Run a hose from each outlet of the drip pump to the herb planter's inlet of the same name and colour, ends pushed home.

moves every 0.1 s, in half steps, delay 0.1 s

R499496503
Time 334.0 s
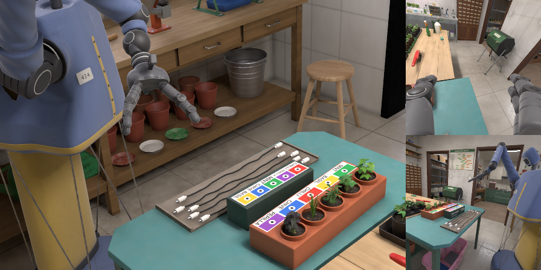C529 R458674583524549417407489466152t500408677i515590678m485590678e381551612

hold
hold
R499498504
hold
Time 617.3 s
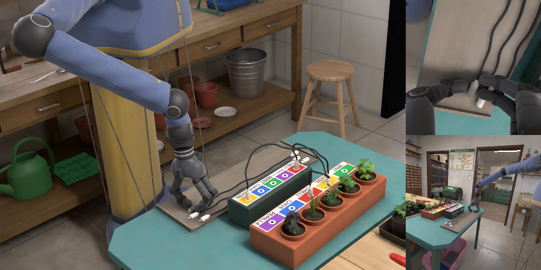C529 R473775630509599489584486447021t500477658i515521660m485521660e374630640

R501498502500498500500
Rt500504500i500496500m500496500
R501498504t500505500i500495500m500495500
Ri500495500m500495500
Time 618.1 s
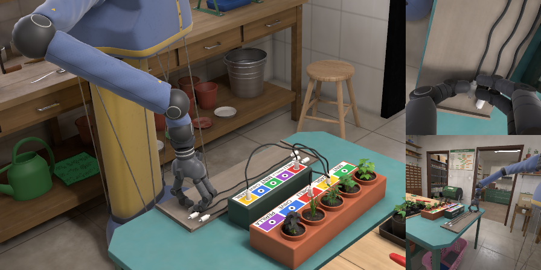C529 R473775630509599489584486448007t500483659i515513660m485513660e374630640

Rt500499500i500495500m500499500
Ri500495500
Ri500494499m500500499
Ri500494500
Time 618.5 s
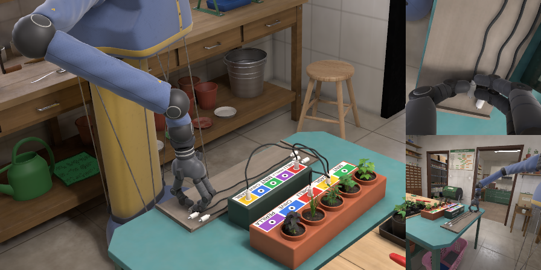C529 R473775630509599489584486448006t500482659i515509661m485513660e374630640

Ri500494500
Rt500502499i500499499m500499500
Rt500505498i500498498m500497499
Rt500506498i500497497m500496499
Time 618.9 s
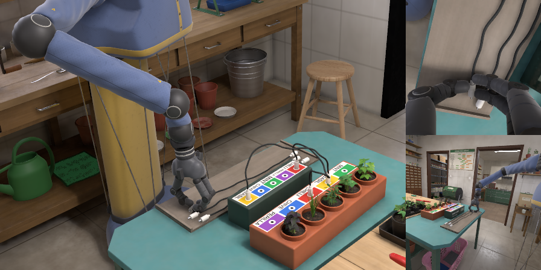C529 R473775630509599489584487448005t500483659i515508661m485513660e374630640

R499500503m500496498
R499502503t500506497m500495498
R499504503i500495497
R499506503t500507497
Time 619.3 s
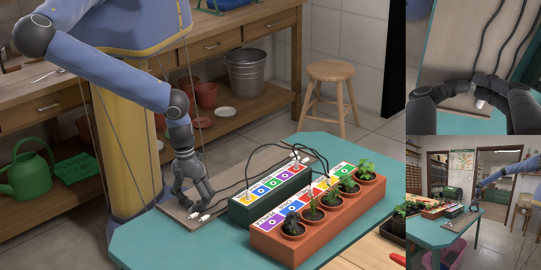C529 R473776630509599489584486448004t500483658i515507660m485512660e374630640

hold
R499502503
R499492503
R499480503500502500500
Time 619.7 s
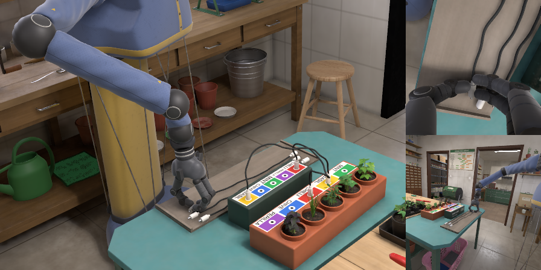C529 R473775630509599489584487448004t500483659i515508661m485513660e374630640

R501472502500516500500
R501470504500530500500
R503468503500538500500
R501470502500536500500
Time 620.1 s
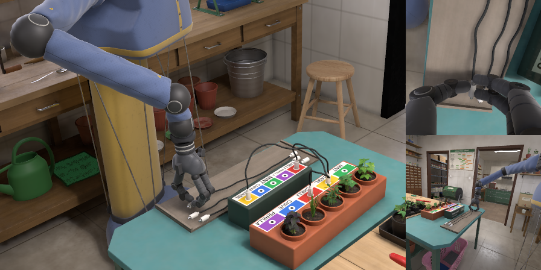C529 R473770630507599488573487433004t500484659i515508661m485513660e373629640

R501480502498522501500
hold
hold
hold
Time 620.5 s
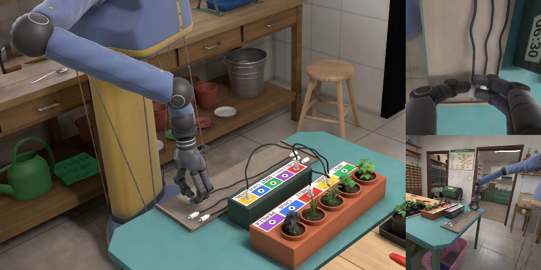C529 R473768630506599487566486426004t500484659i515508661m485513660e373629640

R508454506500510487500
R518414509499518473500
R519402510498524465500
R521418512499526460500
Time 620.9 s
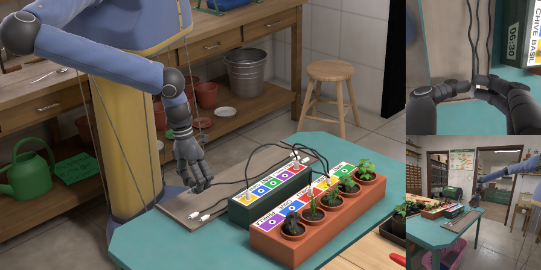C529 R477752632523596484551474418004t500484659i515508661m485513660e359627644

R527440510498526458500
R529462509498528458500
R527480510498528458500
R527490510497528456500
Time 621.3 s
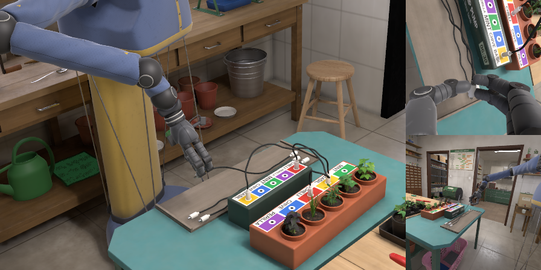C529 R483745633543587476526463411004t500484659i515508661m485513660e344629650

R526494512497528455500
R526496512497528455500
R526496512497528456500
R526498512497526456500
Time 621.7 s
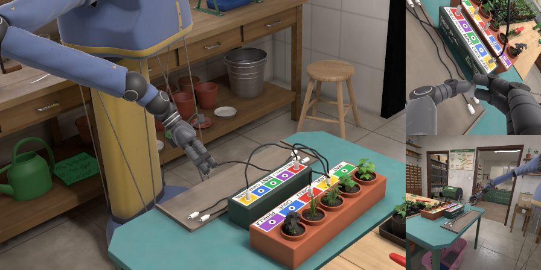C529 R490744634562570464495458409004t500484659i515508661m485513660e339630653

R525500510497526456500
R522500509496526459500
R523500511497524463500e562526472
R523500511496522465500e578532468
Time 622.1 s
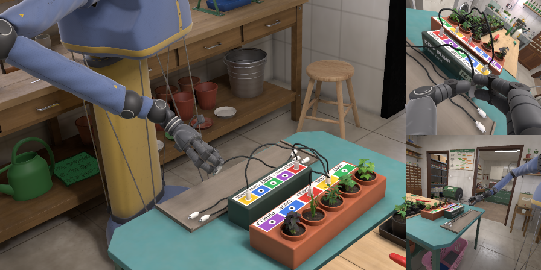C529 R495743636571551451466463413004t500484659i515508661m485513660e346635649

R524498508496522463500e594546467
R520502510496524465500e606560469
R521500512496524465500
R520502510496522470500
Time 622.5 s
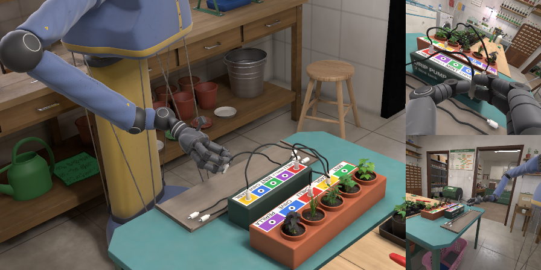C529 R501743637572530437442475422004t500484659i515508661m485513660e366645643

R518502509495520474500
R516500509496518476500
R514500510496516476500e562580508
R516502509498514482500e529582517
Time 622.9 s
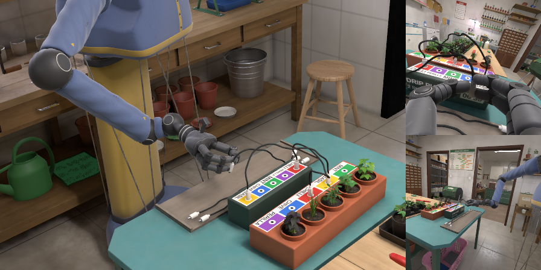C529 R504742638569519430431484429004t500484659i515508661m485513660e382660643

R512502504497510486500e499572522
R509500501496508489500e483566525
R511498500497508491500e480564526
R511500502499508490500e480562526
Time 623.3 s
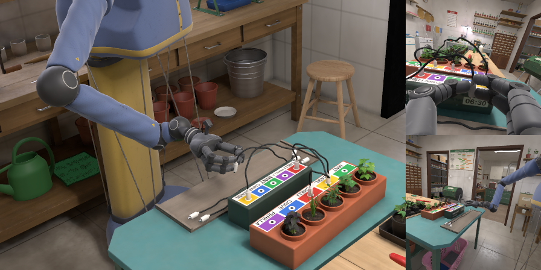C529 R507743637565512425426489434004t500484659i515508661m485513660e380674648

R511498502499506490500e480558528
R511498500499506490500e482554528
R510498499499506490500e487552528
R516500492499506490500e493552528
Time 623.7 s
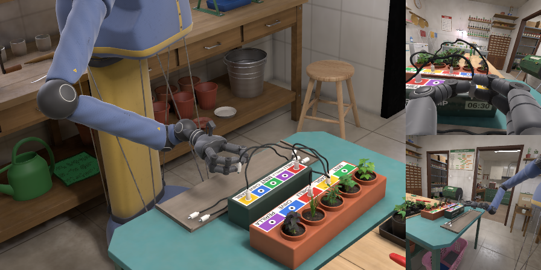C529 R510743637561507421422495438004t500484659i515508661m485513660e376687654

R526500478499506490500e502546525
R534504469499506492500e507538519
R533504467e503526514
R531504468e496518512
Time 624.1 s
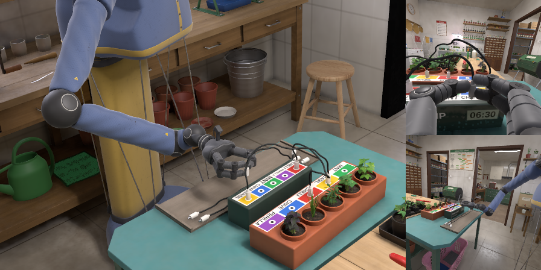C529 R517745629559504419419499441004t500484659i515508661m485513660e377695658

R529504468e498510507
R529502468
R529502468
R521500476
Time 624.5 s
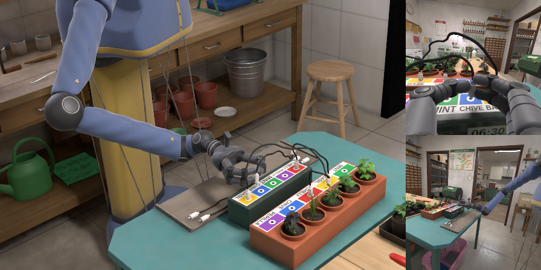C529 R523746622559503419419499441004t500484659i515508661m485513660e379698659

R509498490
hold
hold
hold
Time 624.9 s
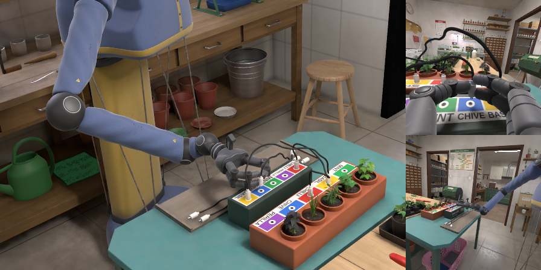C529 R524746621559504419419499441004t500484659i515508661m485513660e379697659

hold
R503502503
R505508502499500503500
R503510503
R501506502
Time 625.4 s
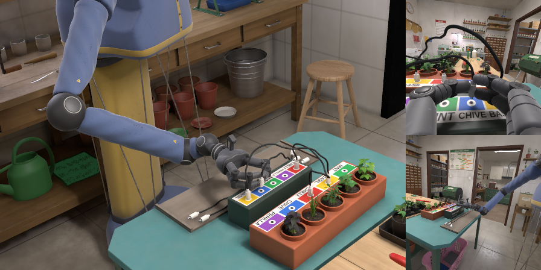C529 R525748621559504419419498441004t500484659i515508661m485513660e380698659

R499502503
hold
hold
hold
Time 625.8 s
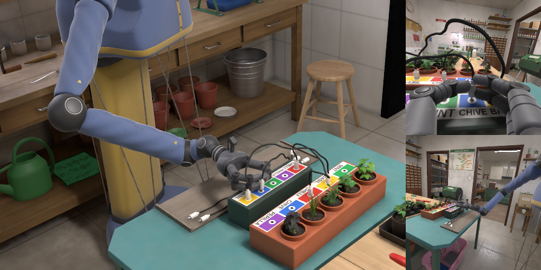C529 R525749621559504419419497441004t500484659i515508661m485513660e380699660

R500498500
R499500498499500498500
R498506501
R499510503
hold
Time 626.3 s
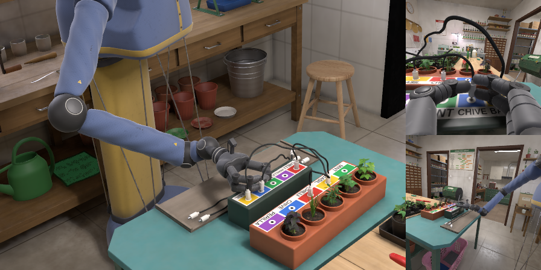C529 R525750620559503419419498441004t500484659i515508661m485513660e380699660

R499504503
hold
hold
R499506504t500512493i500489493m500490495
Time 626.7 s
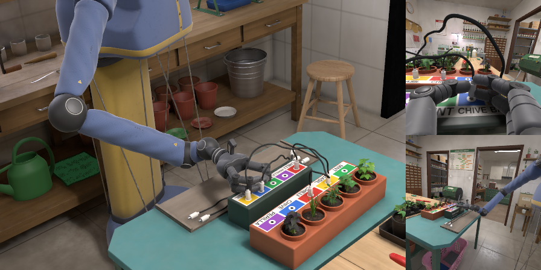C529 R525750620559503419419498441004t500484659i515508661m485513660e380699660

R499508504t500519488i500484489m500484491
R499508504t500523485i500480487m500481489
Rt500523484
Rm500480489
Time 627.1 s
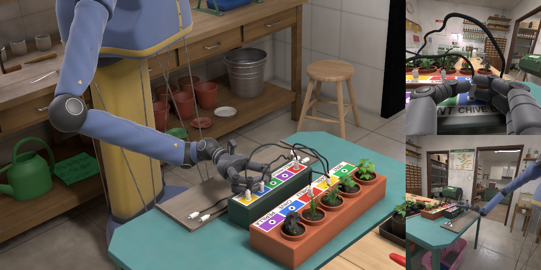C529 R525751620559503419419498441003t500484659i515508662m485513660e380700660

Ri500479486
Rm500479488
hold
hold
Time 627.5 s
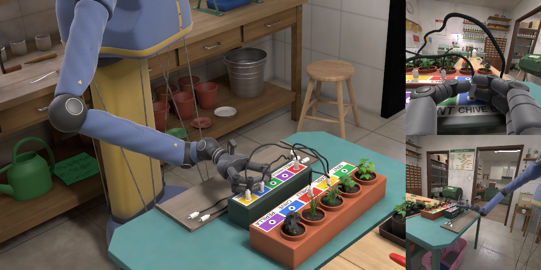C529 R525751620559503419419498441003t500484659i515508662m485513660e380700660

R498512505
R496518506
R496522508
R496524508e505506502
R498520505t500524483
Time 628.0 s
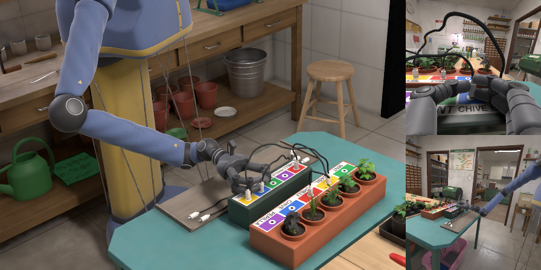C529 R524752621559503419419498441003t500484659i515507662m485512661e381700660

hold
hold
R497518503
hold
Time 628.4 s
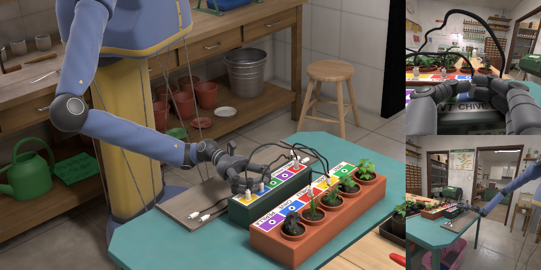C529 R524752621559503419419498441003t500484660i515507662m485512661e381700660

hold
hold
hold
hold
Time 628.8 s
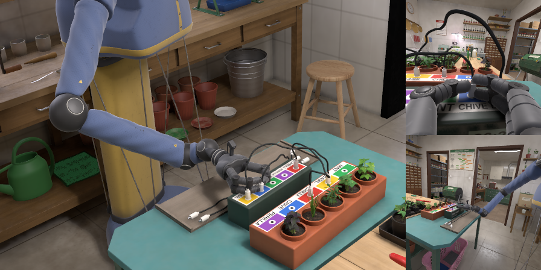C529 R524752621559503420420498441003t500484659i515507662m485512661e381700660

hold
hold
hold
hold
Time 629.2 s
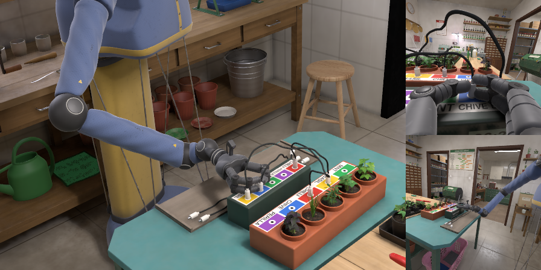C529 R524752622559503420420498440003t500484659i515507661m485512661e381700660

hold
hold
hold
hold
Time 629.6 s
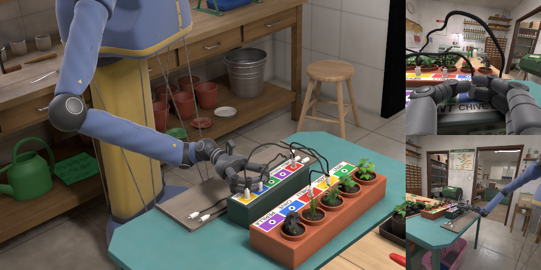C529 R523752622560503420420498440003t500484659i515507661m485512660e380700660

hold
hold
hold
hold
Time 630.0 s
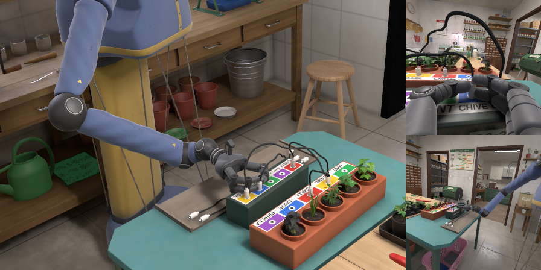C529 R523752623560503420420498440003t500484659i515507661m485512660e380700660

hold
hold
hold
hold
